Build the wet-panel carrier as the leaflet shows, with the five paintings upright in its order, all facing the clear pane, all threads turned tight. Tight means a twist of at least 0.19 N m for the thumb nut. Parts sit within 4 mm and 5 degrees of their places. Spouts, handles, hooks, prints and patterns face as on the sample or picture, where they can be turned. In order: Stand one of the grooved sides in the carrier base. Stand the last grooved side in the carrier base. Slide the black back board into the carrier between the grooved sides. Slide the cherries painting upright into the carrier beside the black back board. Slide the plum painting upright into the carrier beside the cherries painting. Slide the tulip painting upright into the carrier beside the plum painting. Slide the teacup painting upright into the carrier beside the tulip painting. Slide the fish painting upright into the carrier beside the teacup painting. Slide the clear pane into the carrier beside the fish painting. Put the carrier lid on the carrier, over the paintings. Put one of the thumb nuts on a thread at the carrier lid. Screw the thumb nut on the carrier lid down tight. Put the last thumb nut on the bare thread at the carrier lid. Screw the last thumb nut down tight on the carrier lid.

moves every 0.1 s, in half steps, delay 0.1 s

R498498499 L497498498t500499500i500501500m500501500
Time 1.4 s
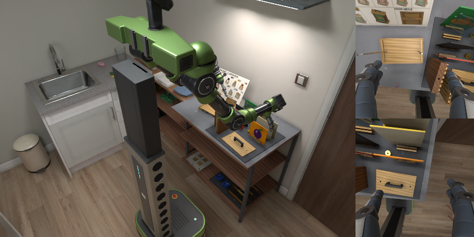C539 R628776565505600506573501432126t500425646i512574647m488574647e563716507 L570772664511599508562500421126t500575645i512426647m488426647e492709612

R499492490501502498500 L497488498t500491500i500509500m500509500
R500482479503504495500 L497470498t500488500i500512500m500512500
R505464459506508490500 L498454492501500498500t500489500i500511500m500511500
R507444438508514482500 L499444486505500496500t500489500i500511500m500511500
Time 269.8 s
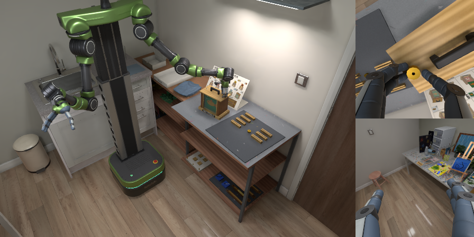C539 R336711494503550414400500497126t500425646i512574647m488574647e336745598 L580783667499600500489500599023t500521645i512480646m488481647e499720672

L499498502500554500500t500496500i500504500m500501500
L499500502500594500500t500496500i500505500m500499500
L497500501498624499500t500497499i500503499m500504499
L497498501498638499500t500490496i500508497m500510497
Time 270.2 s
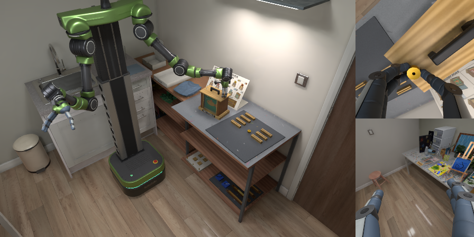C539 R336711494503550414400500497126t500425646i512574647m488574647e336745598 L581783667499600499521501598019t500518646i512482647m488482647e492726673

L497498501499644497500t500484493i500513495m500515495
L499498502499646497500t500482492i500513495m500515494
L497498501500646496500t500482492i500513495
L499496502500638496500
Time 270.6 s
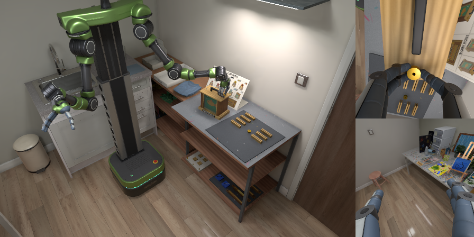C539 R336711494503550414400500497126t500425646i512574647m488574647e336745598 L581783667498600499584502554016t500517645i512484646m488484646e482734678

L499496502500600496500
hold
L498496503499524497500
hold
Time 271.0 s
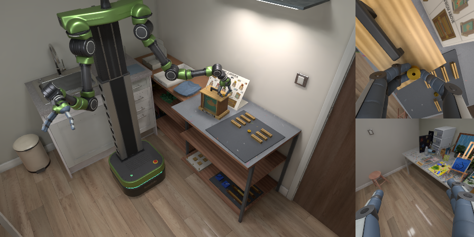C539 R336711494503550414400500497126t500425646i512574647m488574647e336745598 L581783667499600500600501505016t500517644i512484646m488484646e479736681

hold
L498496503498500499500
hold
L498496503498496499500t500491497i500507498m500508498
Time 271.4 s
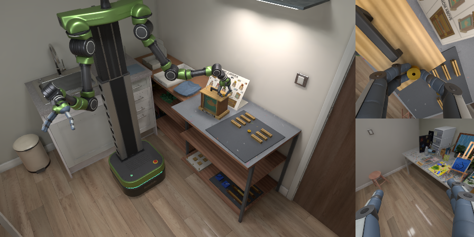C539 R336711494503550414400500497126t500425646i512574647m488574647e336745598 L581783667500600500600500502016t500517644i512484646m488484646e479737681

L498496503500494500500t500499500i500501500m500501500
L498496503500468500500t500501500i500499500m500499500
L498498503502428501500t500502500i500497500m500498500
L498500503499388502500t500503499i500496499m500497499
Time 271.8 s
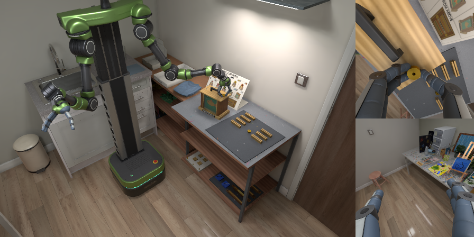C539 R336711494503550414400500497126t500425646i512574647m488574647e336745598 L581783667500600500599500511019t500519645i512483646m488482647e479736680

L498500503500366500500t500503500i500496500m500497500
L499498502503356499500m500497500
L499496502503354499500t500501500
L500496500503354499500i500499500m500498500
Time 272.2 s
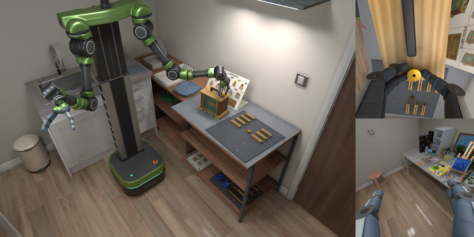C539 R336711494503550414400500497126t500425646i512574647m488574647e336745598 L580783667499600499568502574026t500522645i512479646m488479647e487731675

L501496503503354499500t500501500i500499500m500498500
L498496503504378500500
L497494505503420502500t500501501i500499501
L498496503502462501500t500501501
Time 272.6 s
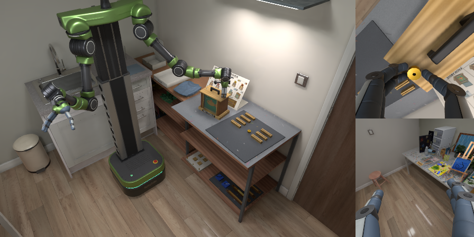C539 R336711494503550414400500497126t500425646i512574647m488574647e336745598 L581783667500600499499501600028t500523645i512478646m488477647e498720672

Li500499500
L497498501t500501500
hold
hold
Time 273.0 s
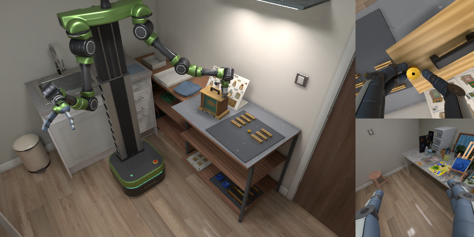C539 R336711494503550414400500497126t500425646i512574647m488574647e336745598 L580783667499600500489500599030t500524646i512477646m488477647e499719672

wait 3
Lt500495500i500504500m500505500
L497496501501502498500
L497496501501506498500t500495500i500504500m500505500
L497498501500516500500t500495500i500504500m500505500
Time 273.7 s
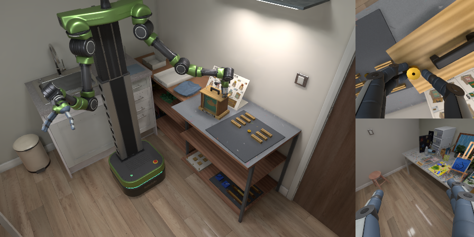C539 R336711494503550414400500497126t500425646i512574647m488574647e336745598 L580783667500600500489500599023t500520646i512480646m488481647e499720672

L500498500500554500500t500495500i500505500m500506500
L499498502498594499500t500499500m500501500
L497498501498624499500t500495498i500503499m500504498
L497498501501638498500t500488495i500508497m500509496
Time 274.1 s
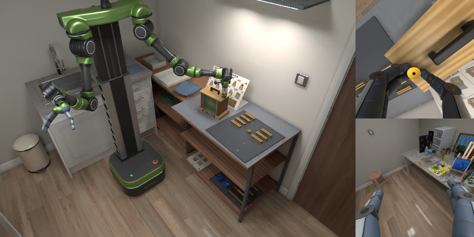C539 R336711494503550414400500497126t500425646i512574647m488574647e336745598 L581783667499600499512501599019t500519646i512482647m488483647e495723672

L499498502501642498500t500481491i500513494m500514494
L499498502501644498500t500480491i500513495m500514494
L497498501499646497500m500515494
L497496501500638496500
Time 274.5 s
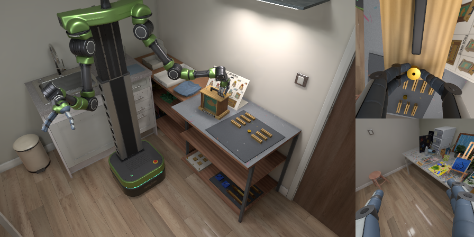C539 R336711494503550414400500497126t500425646i512574647m488574647e336745598 L581783667498600500584502554016t500517645i512484646m488484646e482734678

L497496501500600496500
L499496502500558496500m500514495
hold
hold
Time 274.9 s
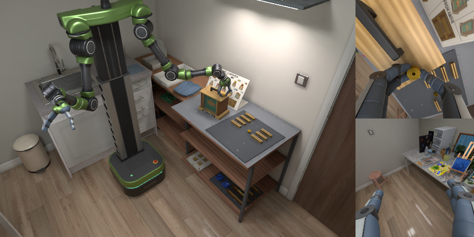C539 R336711494503550414400500497126t500425646i512574647m488574647e336745598 L581783667500600501600500506016t500517645i512484646m488484646e479736681

hold
hold
hold
L496496503498496499500t500491497i500507498m500508498
L496496503500484500500t500501500i500501500m500501500
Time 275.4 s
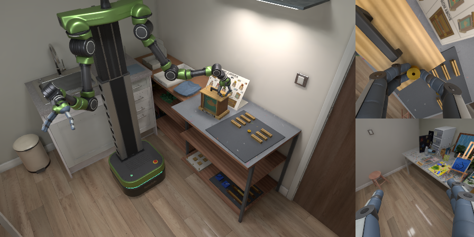C539 R336711494503550414400500497126t500425646i512574647m488574647e336745598 L581783667500600500600500503016t500517645i512483646m488484647e478737681

L496498503500448500500t500501500i500499500m500499500
L496498503499408502500t500502500i500497500m500497500
L498498503500376500500t500503500i500496500m500496500
L499498502500360500500t500504500i500494500m500495500
